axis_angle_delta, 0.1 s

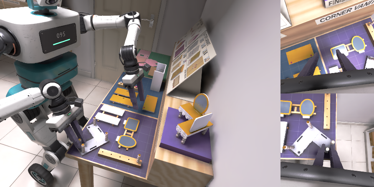R 418 -227 841, 39 3 -92, 8 -100 0, 18. L 546 64 914, 35 0 -94, -2 -100 -1, 67. Base. Camera 734 -554 1441, -24 77 -59, 91 40 15

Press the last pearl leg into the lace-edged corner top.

right position: 0.0 0.0 1.8; rotation: 0.92 -0.37 0.15 0.1; gripper: 2.6
base: 0.0 0.0 0.0
